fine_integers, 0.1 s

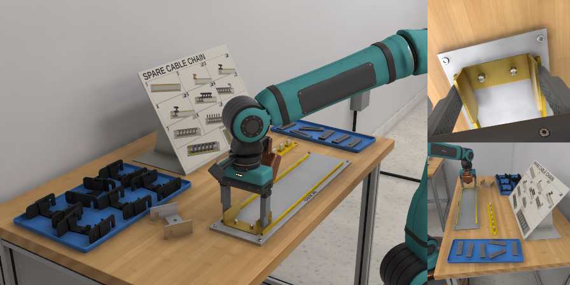R 269 403 886, 0 0 -100, 97 24 0, 85. Camera -521 1189 1504, 70 -61 -37, -67 -75 -2
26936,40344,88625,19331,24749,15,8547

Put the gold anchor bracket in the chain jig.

26924,40393,88414,19333,24751,-5,10147
